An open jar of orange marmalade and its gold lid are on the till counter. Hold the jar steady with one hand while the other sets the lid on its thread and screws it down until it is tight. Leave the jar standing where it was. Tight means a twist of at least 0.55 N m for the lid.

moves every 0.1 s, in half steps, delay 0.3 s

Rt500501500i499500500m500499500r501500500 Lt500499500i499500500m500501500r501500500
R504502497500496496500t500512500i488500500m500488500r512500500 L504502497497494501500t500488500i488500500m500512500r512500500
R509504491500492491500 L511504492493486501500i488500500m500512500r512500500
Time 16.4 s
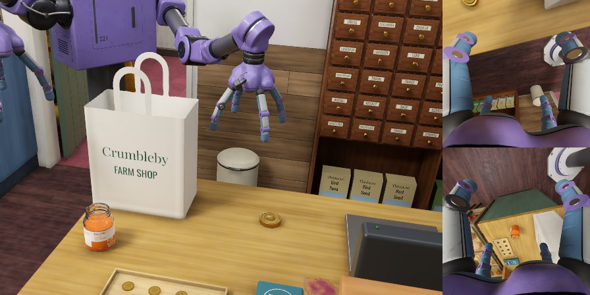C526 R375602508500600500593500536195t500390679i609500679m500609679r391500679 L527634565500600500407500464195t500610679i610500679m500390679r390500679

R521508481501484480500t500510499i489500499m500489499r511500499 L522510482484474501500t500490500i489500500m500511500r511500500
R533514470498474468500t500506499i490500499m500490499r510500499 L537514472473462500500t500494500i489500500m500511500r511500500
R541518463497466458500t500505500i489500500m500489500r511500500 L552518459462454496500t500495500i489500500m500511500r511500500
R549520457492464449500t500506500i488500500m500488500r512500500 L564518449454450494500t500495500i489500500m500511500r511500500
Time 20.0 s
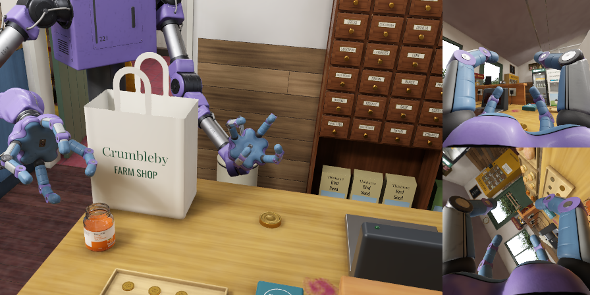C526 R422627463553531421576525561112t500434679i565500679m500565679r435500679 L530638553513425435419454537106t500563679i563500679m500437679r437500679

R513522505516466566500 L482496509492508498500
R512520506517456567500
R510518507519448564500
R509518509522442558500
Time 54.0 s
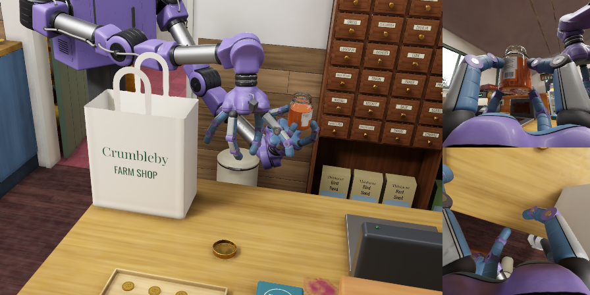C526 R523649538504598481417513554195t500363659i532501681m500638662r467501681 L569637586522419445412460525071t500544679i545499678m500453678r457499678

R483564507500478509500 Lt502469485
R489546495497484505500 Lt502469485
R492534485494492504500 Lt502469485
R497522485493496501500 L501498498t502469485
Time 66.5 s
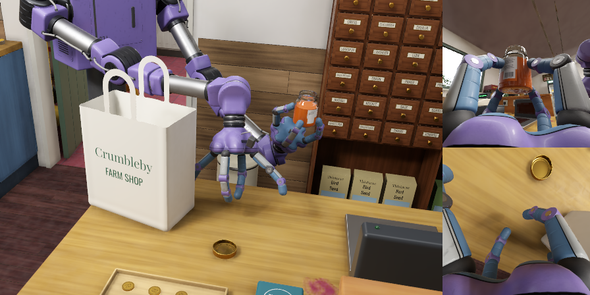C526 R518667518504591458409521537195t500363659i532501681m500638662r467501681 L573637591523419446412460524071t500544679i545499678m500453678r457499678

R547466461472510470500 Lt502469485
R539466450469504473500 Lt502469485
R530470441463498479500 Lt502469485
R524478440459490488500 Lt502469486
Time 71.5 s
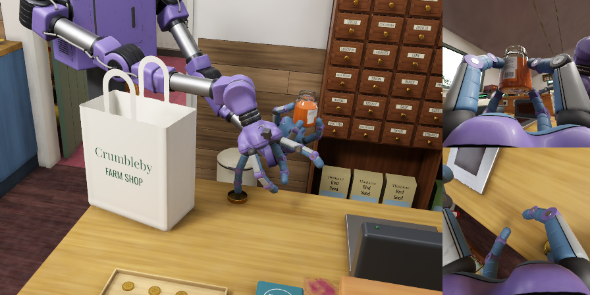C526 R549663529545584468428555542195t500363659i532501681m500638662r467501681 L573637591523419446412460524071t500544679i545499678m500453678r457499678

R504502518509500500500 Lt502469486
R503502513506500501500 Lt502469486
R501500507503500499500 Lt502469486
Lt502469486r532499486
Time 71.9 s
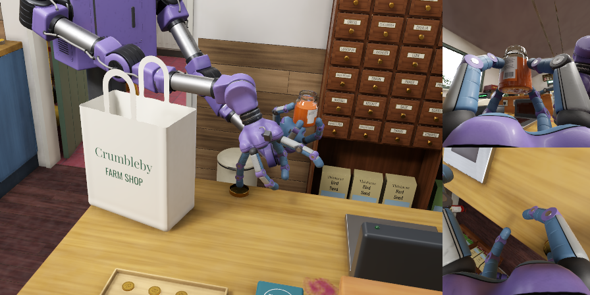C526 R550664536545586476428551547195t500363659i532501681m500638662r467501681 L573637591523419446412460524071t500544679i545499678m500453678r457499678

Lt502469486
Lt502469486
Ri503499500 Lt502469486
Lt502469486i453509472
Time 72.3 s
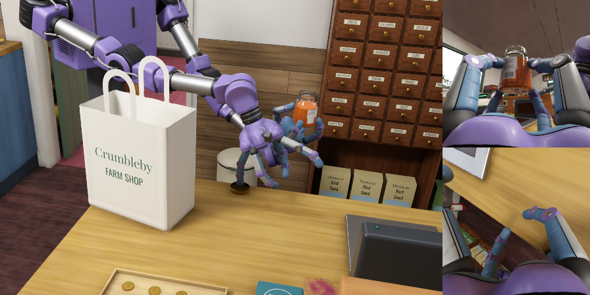C526 R550664537546586477428551548195t500363659i532501680m500638662r467501681 L573637591523419446412460524071t500544679i545499678m500453678r457500678

Ri508500502 Lt502469486
Ri508500502 Lt502469486
Ri508500502 Lt502469486
Ri508500502 Lt502469485
Ri508500502 Lt502469485
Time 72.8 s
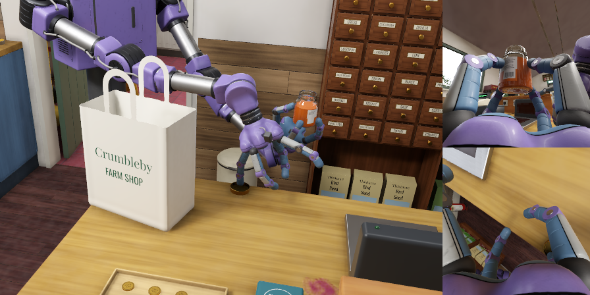C526 R550664537546586477428551548195t500363659i538500682m500638662r467501681 L573637591523419446412460524071t500544679i545500678m500453678r457500678

Ri508500502 Lt502469486m501540482
Ri508500502 Lt502469486
Ri508500501 Lt502469486
Ri508500501 Lt502469485
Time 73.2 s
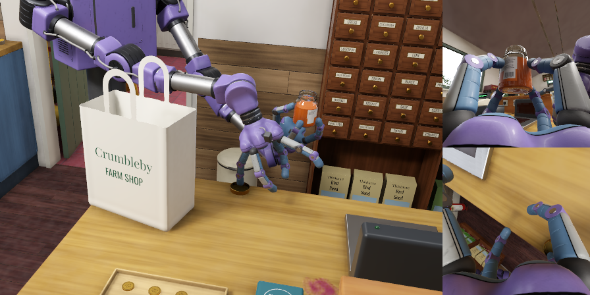C526 R550664537546586477428551548195t500363659i547500684m500638662r467501681 L573637591523419446412460524071t500544679i545500678m500453678r457500678

Ri508500501 Lt502469485
Ri508500501 Lt502469485
Ri508500501 Lt502469486
R501500503502500501500i508500500 Lt502469486
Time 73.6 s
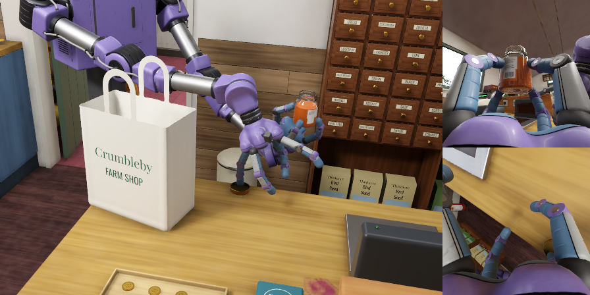C526 R550664537546586477428551548195t500363659i558500686m500638662r467501681 L573637591523419446412460524071t500544679i545500678m500453678r457500678

R501502507504500500500i508500500 Lt502469485
R500502509i508500500 Lt502468485
R499502511505500498500i508500500 Lt502469485
R501502512505500498500i508500500 Lt502469485
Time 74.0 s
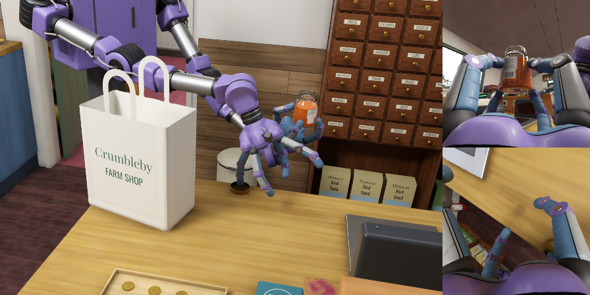C526 R550665537546586479428550549195t500363659i566500686m500638662r467501681 L573637591523419446412460524071t500544679i545500678m500453678r457500678

R502504510504500500500i509500500 Lt502469485
R500498504i509500499 Lt502469486
R500492496499500502500i509500499 Lt502469486
R499488493497500501500i509500499 Lt502469485
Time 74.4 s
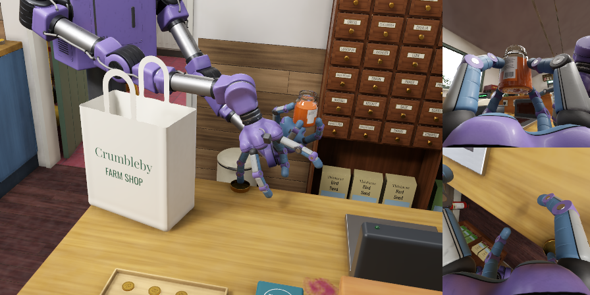C526 R550666540546587481429549550195t500363659i576500686m500638662r467501681 L573637591523419446412460524071t500544679i545500678m500453678r457500678

R499484493i508500499 Lt502468485
R494486499501498503500i508500499 Lt502468485
R487486504503498508500i508500498 Lt502469485
R474496516506496514500i508500498 Lt502469485
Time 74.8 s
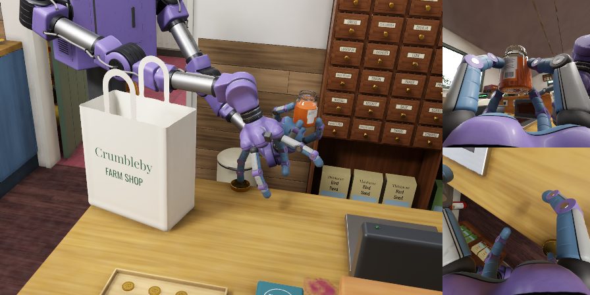C526 R550663539545587481428549550195t500363659i587500685m500638662r467501681 L573637591523419446412460524071t500544679i545500678m500453678r457500678

R460514531510494521500i508500498 Lt502469485
R449530539511494526500i508500498 Lt502469485
R445536542512494529500i508500498 Lt502469485
R442536543512492529500i508500498 Lt502469485
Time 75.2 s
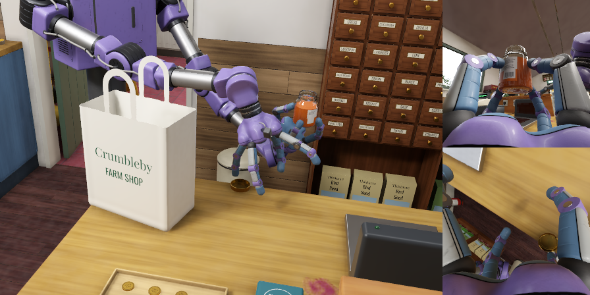C526 R544663542537592485423539549195t500363659i596500683m500638662r467501681 L573637591523419446412460524071t500544679i545500678m500453678r457500678

R442536543515492528500i508500497 Lt502469485
R449536539514494525500i508500497 Lt502469485
R460534529510494521500i508500497 Lt502469485
R474528520506496514500i508500497 Lt502469485
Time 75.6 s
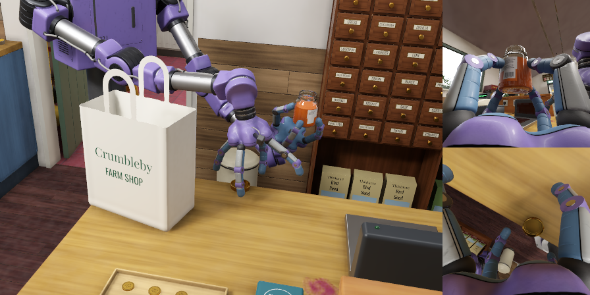C526 R532671551519598496414519548195t500363659i605500681m500638662r467501681 L573637591523419446412460524071t500544679i545500678m500453678r457500678

R487518509i508500497 Lt502469485
R496508503i507500497 Lt502469485
Ri506500497 Lt502469485
Lt502468485
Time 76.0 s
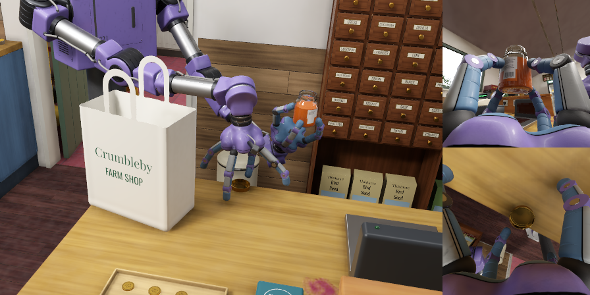C526 R525677556509600501412508546195t500363659i614500677m500638662r467501681 L573637591523419446412460524071t500544679i545500678m500453678r457500678

Ri504500497 Lt502468485
Lt502469485
Ri504500498 Lt502469485
Ri506500496 Lt502469485
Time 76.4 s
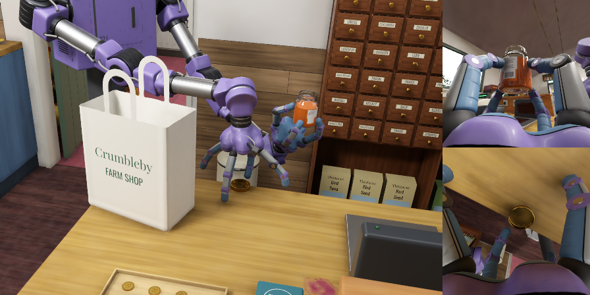C526 R525677556509600501412507546195t500363659i620500674m500638662r467501681 L573637591523419446412460524071t500544679i545500678m500453678r457500678

Ri506500496 Lt502468485
Ri505500497 Lt502468485
Ri506500496 Lt502469485
Ri506500496 Lt502469485
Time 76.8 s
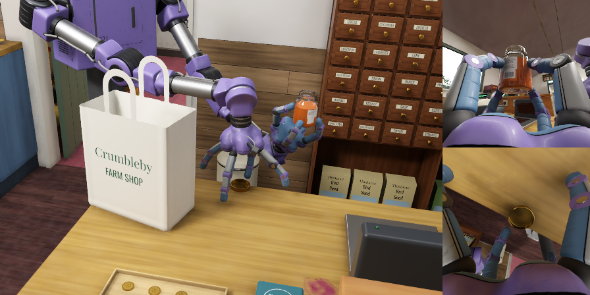C526 R525677556509600501412507546195t500363659i627500670m500638662r467501681 L573637591523419446412460524071t500544679i545500678m500453678r457500678

Lt502469485
Ri505500496 Lt502468485
Ri505500496 Lt502468485
Ri505500496 Lt502469485
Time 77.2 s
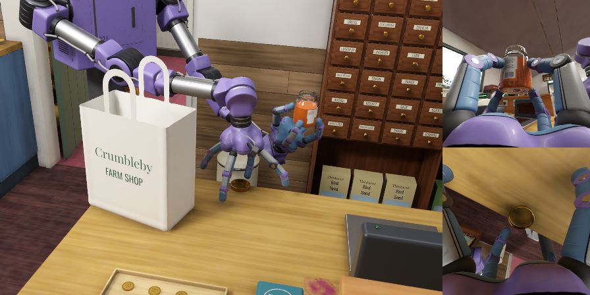C526 R525677556509600501412507546195t500363659i632500666m500638662r467501681 L573637591523419446412460524071t500544679i545500678m500453678r457500678

Ri505500496 Lt502469485r532498485
Lt502469485
Lt502468485
R496504500497500505500 Lt502469485
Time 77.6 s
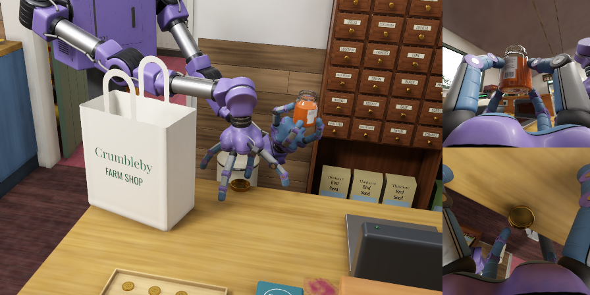C526 R525677556509600501412507546195t500363659i638500662m500638662r467501681 L573637591523419446412460524071t500544679i545500678m500453678r457500678

R489510503494502512500 Lt502469485
R487518504494502512500 Lt502469485
R488524501 Lt502469485
R493522496 Lt502469485
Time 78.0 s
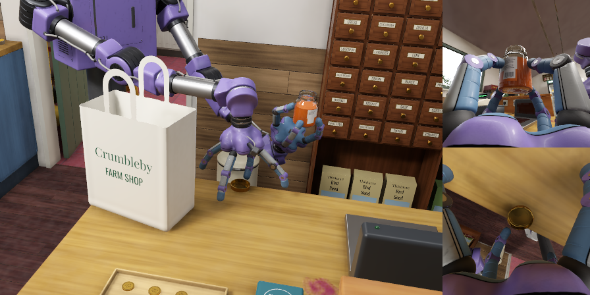C526 R524679556503600498412504547195t500363659i639500661m500638662r467501681 L573637591523419446412460524071t500544679i545500678m500453678r457500678

R499518493498500499500 Lt502469485
R504510493496500495500 Lt502469485
R506504492496500495500 Lt502469485
R505504494496500498500 Lt502469485
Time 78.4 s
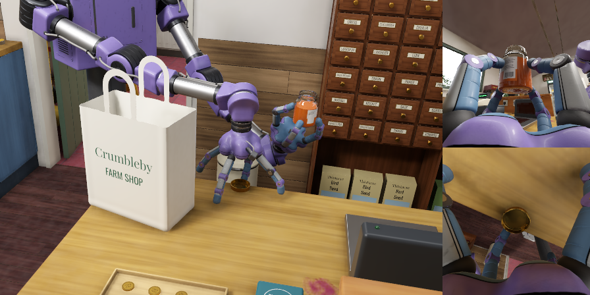C526 R523683556502600497412503547195t500363659i639500661m500638662r467501681 L573637591523419446412460524071t500544679i545500678m500453678r457500678

R505502494496500498500 Lt502468485
R502502496 Lt502468485
R501500498 Lt502469485
Lt502469485
